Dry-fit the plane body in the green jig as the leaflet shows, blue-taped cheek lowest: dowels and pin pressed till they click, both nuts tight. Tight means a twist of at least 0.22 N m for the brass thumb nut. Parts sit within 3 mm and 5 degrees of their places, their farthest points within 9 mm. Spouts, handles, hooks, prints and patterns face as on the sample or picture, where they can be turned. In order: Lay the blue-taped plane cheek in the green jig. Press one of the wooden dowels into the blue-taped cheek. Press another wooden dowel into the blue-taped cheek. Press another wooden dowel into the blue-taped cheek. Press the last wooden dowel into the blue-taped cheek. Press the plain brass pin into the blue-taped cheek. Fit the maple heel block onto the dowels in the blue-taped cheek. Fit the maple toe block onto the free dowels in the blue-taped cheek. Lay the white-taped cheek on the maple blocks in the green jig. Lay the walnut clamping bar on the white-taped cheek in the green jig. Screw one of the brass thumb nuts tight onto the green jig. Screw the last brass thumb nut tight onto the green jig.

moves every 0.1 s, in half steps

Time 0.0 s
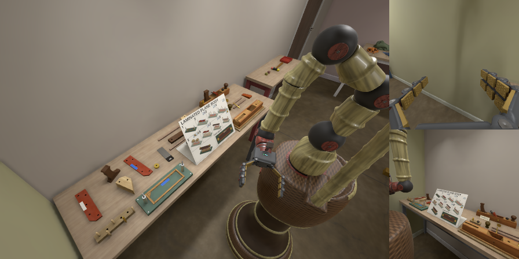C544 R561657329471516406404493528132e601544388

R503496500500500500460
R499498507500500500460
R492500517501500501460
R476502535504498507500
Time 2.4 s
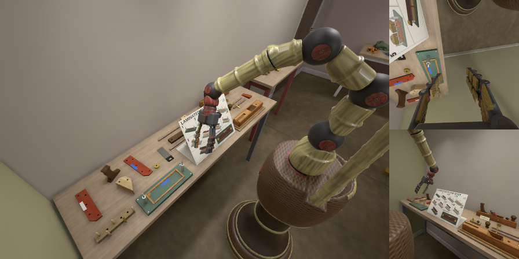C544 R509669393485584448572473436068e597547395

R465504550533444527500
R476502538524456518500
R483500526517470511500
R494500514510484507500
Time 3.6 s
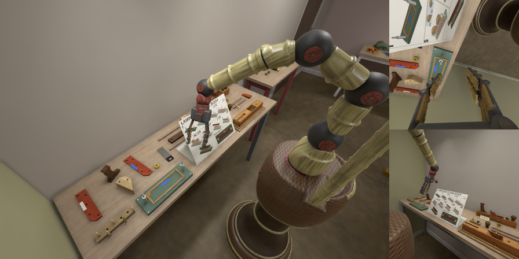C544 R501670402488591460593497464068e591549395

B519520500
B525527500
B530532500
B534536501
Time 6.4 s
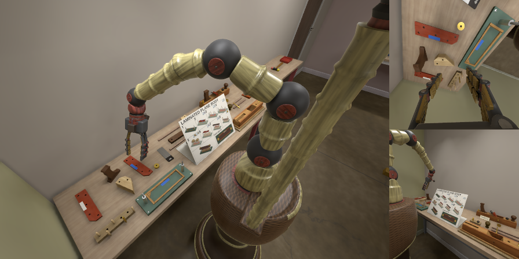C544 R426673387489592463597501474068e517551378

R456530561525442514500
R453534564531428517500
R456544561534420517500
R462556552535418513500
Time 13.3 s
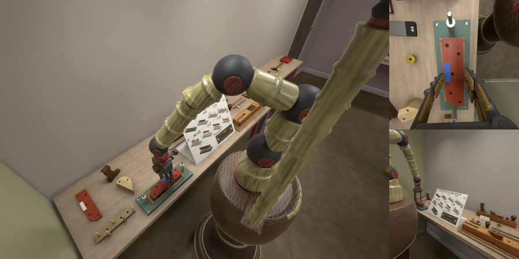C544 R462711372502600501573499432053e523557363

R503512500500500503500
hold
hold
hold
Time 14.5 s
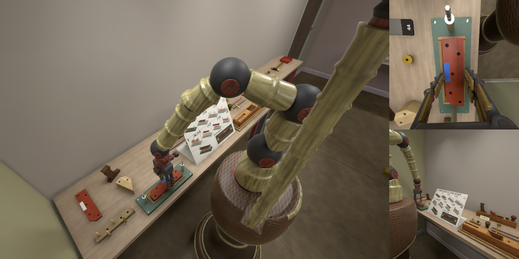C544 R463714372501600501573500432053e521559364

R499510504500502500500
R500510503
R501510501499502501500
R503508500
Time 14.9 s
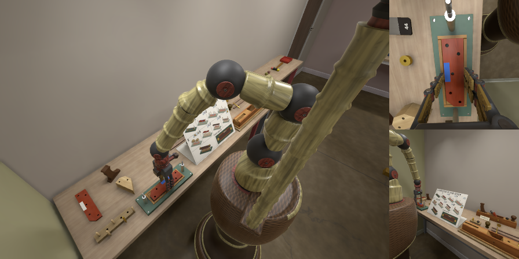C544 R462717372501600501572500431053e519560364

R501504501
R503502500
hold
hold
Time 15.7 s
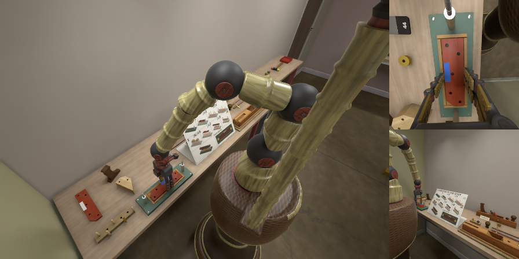C544 R462718372501600501572500431053e518561364

hold
R503498500500500500512
hold
hold
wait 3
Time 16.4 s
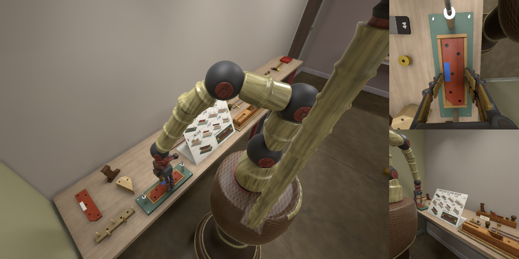C544 R462718372501600501572500431062e518561364

hold
hold
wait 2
R501490501
R503480500
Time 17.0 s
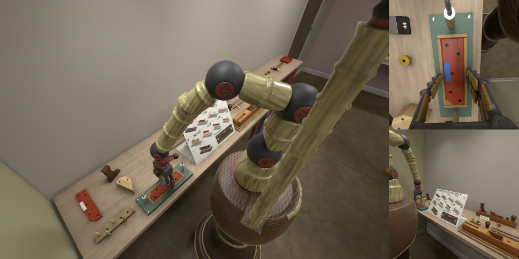C544 R462717372501600501572500431065e518561364

R503456497501496501500
R499436490504490504460
R490426473511474508460
R484430456520458514460
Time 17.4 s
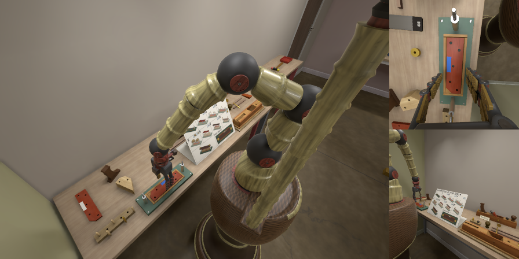C544 R460705369496600506580507441065e526554361

R476440442528444517500
R473450436533436518460
R472458435537434517460
R469462435540436514500
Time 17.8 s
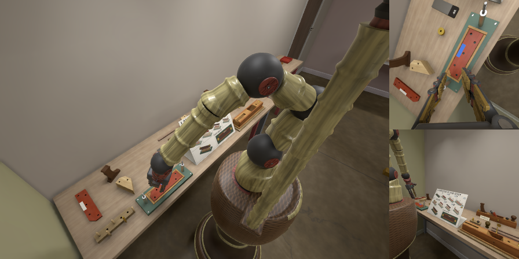C544 R454696356477594524595527485037e537551353

R470466434544438510500
R470470431547440507500
R469478429551442506500
R469488427554444503500
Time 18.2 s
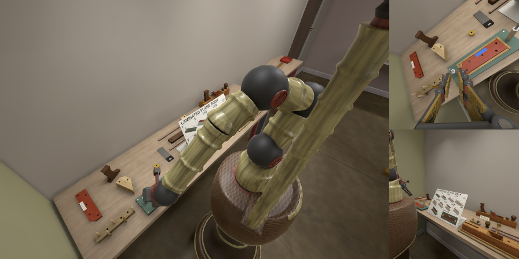C544 R448691344461584539591528530018e539556346

R470506428557446500500
R470520431557450497500
R470540442548460497500
R470550456537472497500
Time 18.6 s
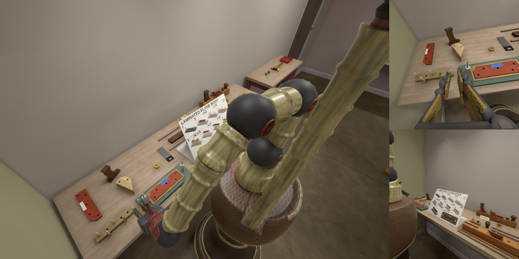C544 R440697328445565553573505568018e530566332

R476548484521484499500
R482538504
R490522516500498500500
R497510511
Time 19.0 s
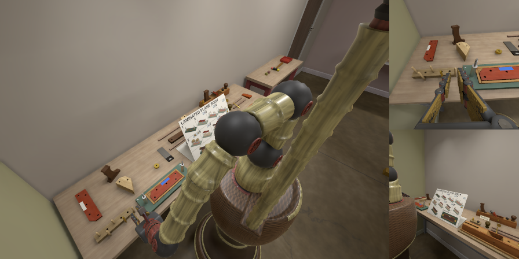C544 R436704328443562555569500572018e523574326

hold
R503498500
hold
hold
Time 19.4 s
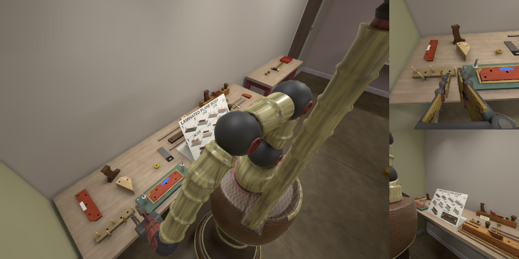C544 R436704328443562555569500572018e523575326

hold
hold
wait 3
R500500506
R497504508
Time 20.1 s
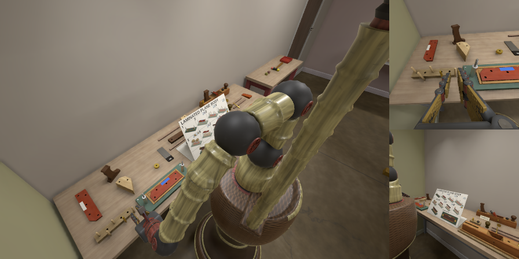C544 R436705329443562554569500572018e522575326

R493512516
R489518520
R484524524500498503500
R480526525
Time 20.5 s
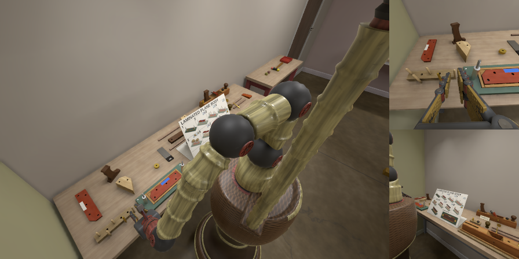C544 R433710333443561554569500573018e520578327

R482528527
R480524523500500500500
R483522520
R486518517
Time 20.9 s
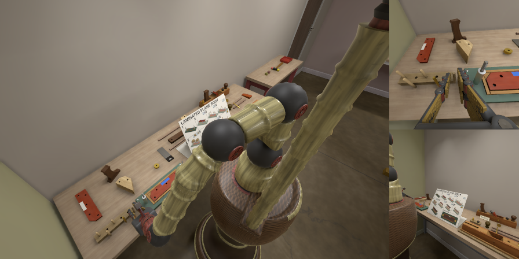C544 R428716337443562554569500572018e515583328

R493512513
R494504508
hold
hold
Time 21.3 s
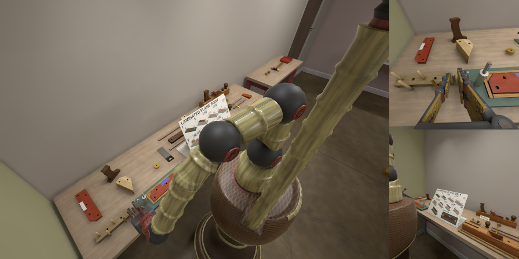C544 R427717339443562554569500572018e514585329

Re476494484
R503498500500500500482
R503498500
hold
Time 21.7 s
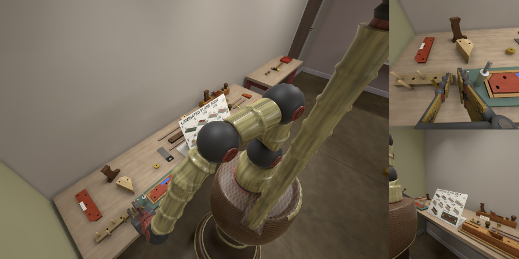C544 R427717338443562554569500573018e512584328

hold
hold
hold
hold
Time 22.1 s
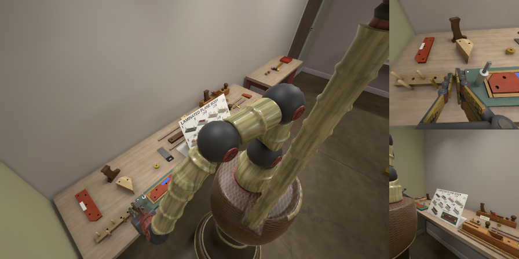C544 R427717338443562554569500573007e512584328

hold
hold
hold
hold
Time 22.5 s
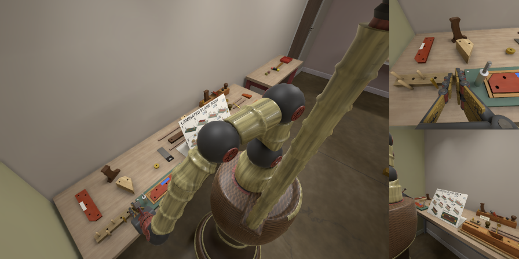C544 R427717338443562554569500572006e512584328

hold
R503488500
R503478500
R504456501
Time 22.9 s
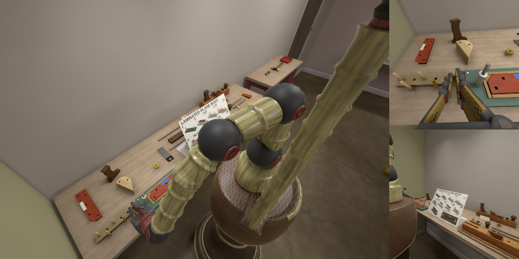C544 R427715338443562554569500573006e513583328

R503436503
R507412507500502500500
R511398511500506500500
R521390521500508500500
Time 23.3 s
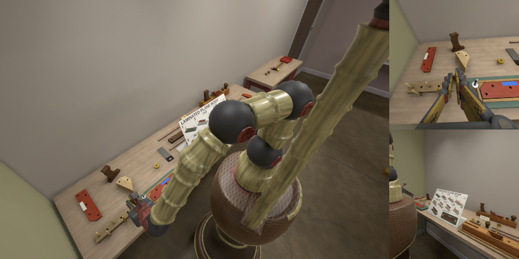C544 R428697340443562555570501572006e519571332

R534396534500510500500
R551414554501512499500
R565440571501514499500
R575470580503514500500
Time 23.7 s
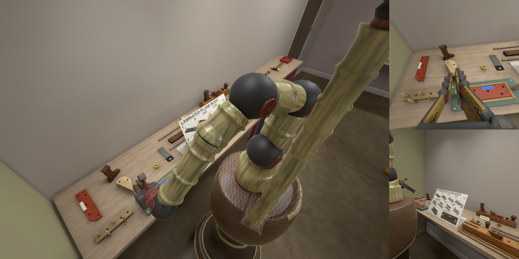C544 R438682351448562558575501566006e531557340

R582494585503514500500
R582514585503514500500
R579524585500514500500
R579534585500514500500
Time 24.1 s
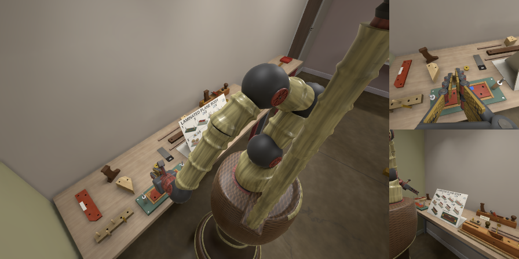C544 R454685368453562563580501559006e539555347

R579538582501512499500
R577544579503512500500e499516513
R571550573501510501500e479518507
R560560562501508501500
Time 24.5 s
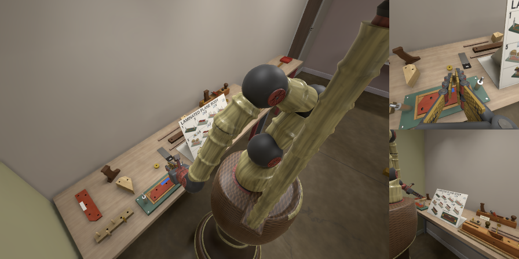C544 R467694382457561566584501554006e541557350

R548566548
R531562528500504500500
R517548511500502500500
R504528501
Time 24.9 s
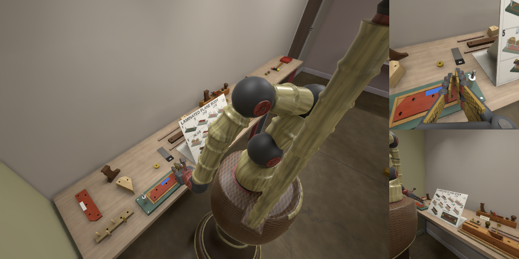C544 R474707389459561568586500551006e535565350

R503514500
hold
hold
hold
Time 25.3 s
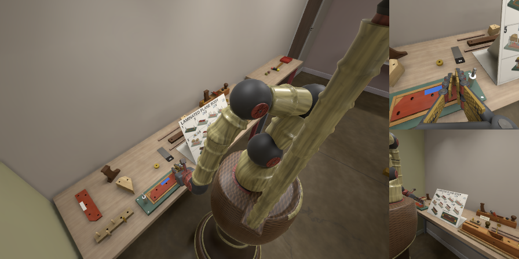C544 R474709389459561568586501551006e534567350

hold
hold
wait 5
R503500503
R504504507500498497500
